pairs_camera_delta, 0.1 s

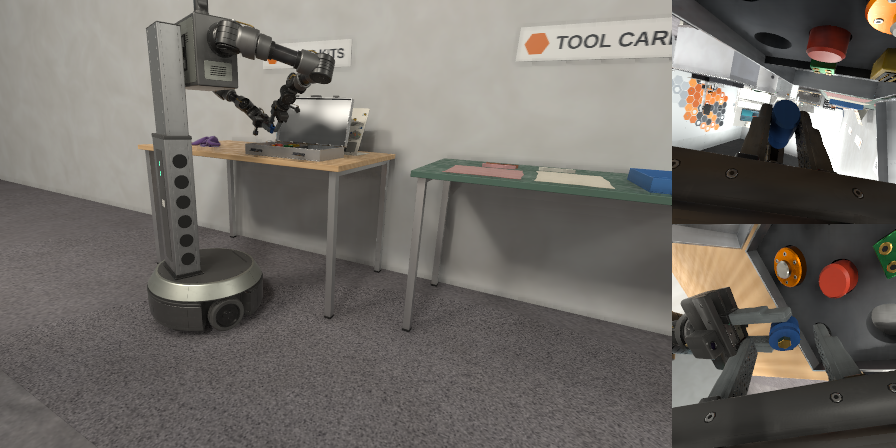R -332 -529 1923, -46 51 73, 41 84 -34, 60. L -350 -511 1951, 56 59 -58, 78 -15 61, 25. Base. Camera 1007, 4 -96 -28

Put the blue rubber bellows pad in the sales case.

R: position x=-5 y=+6 z=+7 rotation rx=+0.1 ry=+0.1 rz=+0.0 | L: position x=+0 y=+0 z=-1 grip=-3 | base forward=+0 left=+0 turn_left=+0.0
